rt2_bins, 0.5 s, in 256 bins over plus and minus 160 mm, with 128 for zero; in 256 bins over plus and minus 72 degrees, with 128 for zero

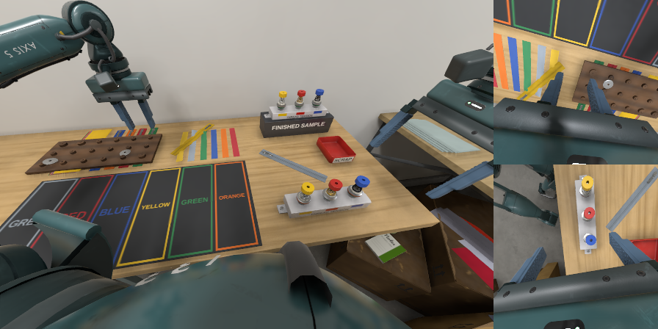R 380 -194 180, -11 32 -94, 86 51 8, 110. L 418 403 144, 0 -1 -100, -42 91 -1, 43. Base. Head 15 45. Camera 108 21 384, 68 18 -71, 26 -97 0

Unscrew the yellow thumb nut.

0 130 152 138 107 125 113 0 128 128 128 128 128 128 156 128 128 128 128 128
